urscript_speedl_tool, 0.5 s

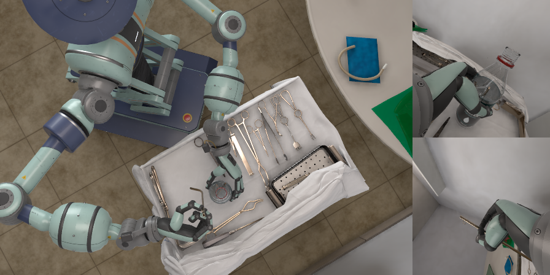R 0 1023 -81, 61 -28 74, 78 3 -63, 0, tips 18 38 107, 19 52 108, 7 44 66, -10 42 59. L 48 1402 -62, -37 51 -78, -90 0 43, 69, tips 15 -3 124, 21 -87 125, 4 -88 125, -12 -86 121. Camera 1525, 0 100 8, 100 0 0

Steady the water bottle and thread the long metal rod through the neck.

speedl(in_tool([-0.002, 0.003, -0.004, 0.03, 0.03, 0.03]), a=5) # right
rq_move(254) # right
set_thumb([0.000, 0.004, -0.004]) # right
set_index([0.000, -0.004, -0.006]) # right
set_middle([0.000, 0.000, -0.002]) # right
set_ring([0.000, 0.001, -0.003]) # right
speedl(in_tool([0.000, 0.000, 0.000, 0.00, 0.00, 0.00]), a=5) # left
rq_move(110) # left
set_thumb([0.000, 0.000, 0.000]) # left
set_index([0.000, 0.000, 0.000]) # left
set_middle([0.000, 0.000, 0.000]) # left
set_ring([0.000, 0.000, 0.000]) # left
